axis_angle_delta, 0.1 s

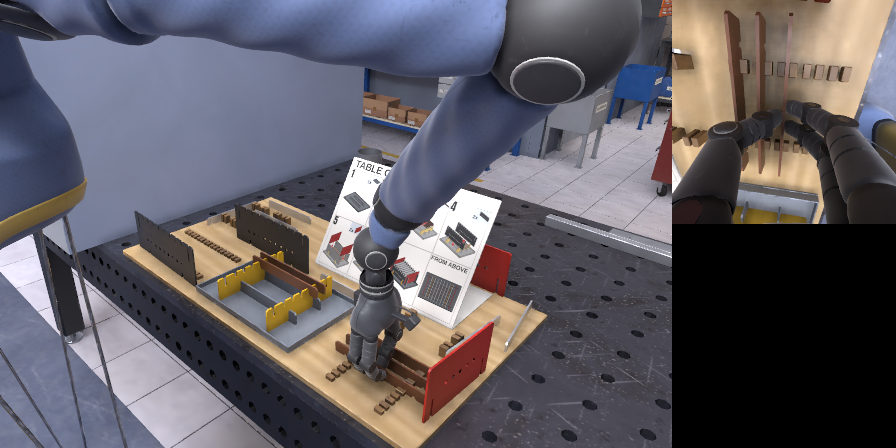R 376 -594 46, 10 -4 -99, -93 34 -10, 1, tips 0 -13 178, 15 11 179, -15 10 179. Base. Camera -388 -810 725, 83 34 -44, 38 -92 2

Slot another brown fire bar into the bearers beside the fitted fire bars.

position: 0.0 0.0 0.0; gripper: 0.0; thumb: 0.0 1.0 -0.5; index: 0.0 -0.6 -0.3; middle: 0.0 -0.8 -0.4
base: 0.0 0.0 0.0
